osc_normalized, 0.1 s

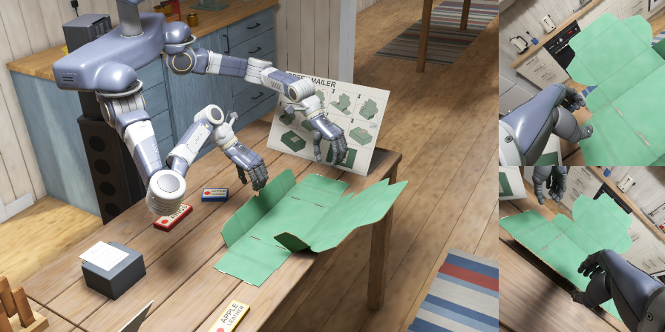R 410 -103 120, 2 5 -100, 98 -19 1, 37, tips 15 21 125, 21 72 125, 4 73 125, -13 74 121, -27 76 110. L 615 52 129, 2 -16 -99, -89 45 -9, 42, tips 15 -19 124, 21 -75 125, 4 -76 125, -13 -76 122, -28 -77 109. Base. Camera 799 -1385 959, -25 83 -50, 96 26 -6

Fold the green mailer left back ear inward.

[0.005, -0.007, -0.100, 0.000, 0.000, 0.000, 0.44, 0.000, 0.000, 0.000, 0.000, 0.000, 0.000, 0.000, 0.000, 0.000, 0.000, 0.000, 0.000, 0.000, 0.000, 0.000, 0.000, 0.000, 0.000, 0.000, 0.000, 0.000, 0.13, 0.000, 0.000, 0.000, 0.000, 0.000, 0.000, 0.000, 0.000, 0.000, 0.000, 0.000, 0.000, 0.000, 0.000, 0.000, 0.000, 0.000, 0.000]
